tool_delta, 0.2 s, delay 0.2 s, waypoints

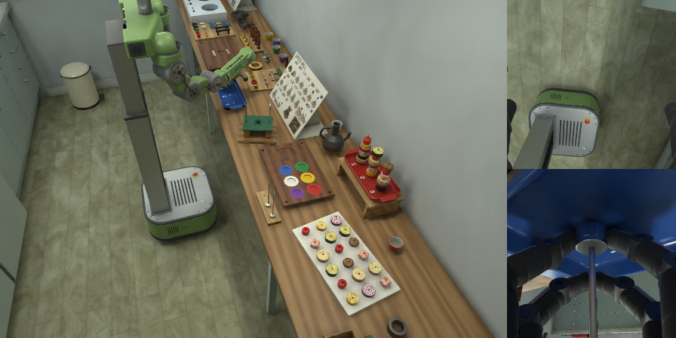R -171 1258 1976, -54 82 17, -31 0 -95, 19, tips 18 -17 146, 18 18 146, -18 6 142, -18 -6 142. L -630 1209 2402, 0 100 0, 92 0 38, 126, tips 18 74 147, 18 -74 147, -18 -74 147, -18 74 147. Base. Camera 2141, 0 71 70, 100 0 0

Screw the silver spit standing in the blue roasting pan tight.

R501496499529500543486t500511496i500483494m500496498r500504498 L500500500500500500500 B500500500
